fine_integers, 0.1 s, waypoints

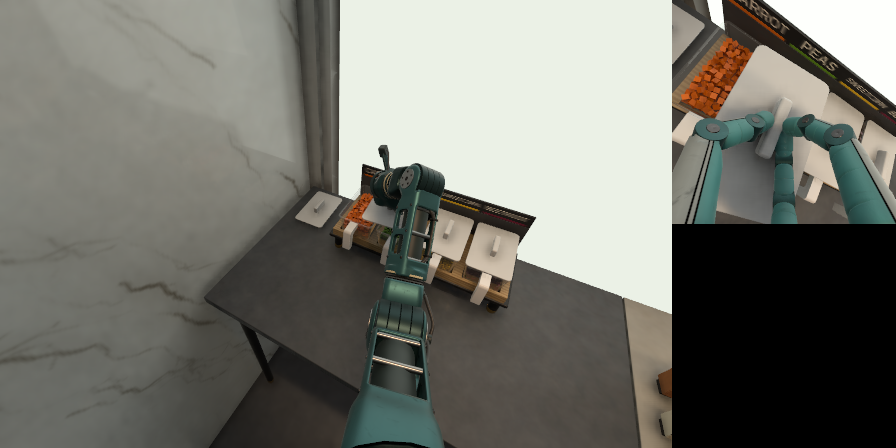R 721 202 1140, 66 4 -75, 7 -100 1, 7, tips 0 -20 152, 6 4 150, -7 4 149. Base. Camera 102 40 1663, 62 35 -71, 49 -87 0
72056,20240,113959,-29209,-1054,-10989,694,0,-2015,15218,639,369,15024,-674,389,14931,0,0,0

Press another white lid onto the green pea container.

74905,19480,114776,-29417,-151,-11261,2321,100,1385,13018,-1959,-2030,12172,1277,-1411,13130,1,0,-3
